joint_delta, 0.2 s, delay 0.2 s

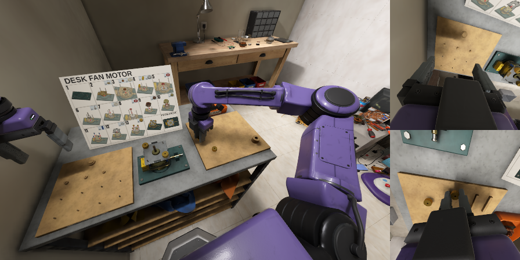R joints 122 51 66 111 -40 -102 -20, 463 -199 43, 0 0 -100, 96 29 0, 21. L joints 170 13 6 97 12 -89 34, 479 269 177, 0 0 -100, 0 -100 0, 94. Torso joints 610. Base. Head -23 46. Camera 125 -32 477, 64 -27 -72, -39 -92 0

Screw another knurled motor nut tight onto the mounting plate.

R511474623432651311147479 L499500500500499501499500 B500500500
